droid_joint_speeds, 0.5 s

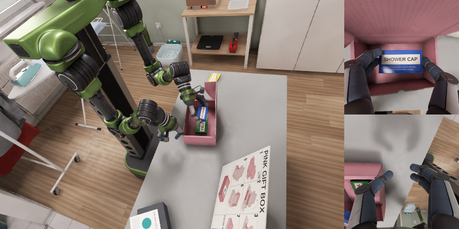R joints 8 -3 142 17 -108 164, 396 -233 968, -11 1 -99, -94 -34 10, 36, tips 0 -27 146, 12 26 146, -12 26 146. L joints -33 10 122 22 -82 122, 517 -78 996, 51 -8 -86, 2 -99 11, 86, tips 0 52 146, 12 -48 147, -12 -54 147. Torso joints 598. Base. Camera 710 -647 1769, -34 53 -78, 93 31 -19

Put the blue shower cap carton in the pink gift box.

[0.00, 0.00, 0.00, 0.00, 0.00, 0.00, 0.71, 0.000, 0.000, 0.000, 0.000, 0.000, 0.000, 0.000, 0.000, 0.000, -0.17, -0.08, -0.24, -0.36, 0.18, -0.03, 0.44, 0.000, 0.000, 0.000, 0.000, 0.000, 0.000, 0.000, 0.000, 0.000, 0.000, 0.000, 0.000, 0.000]
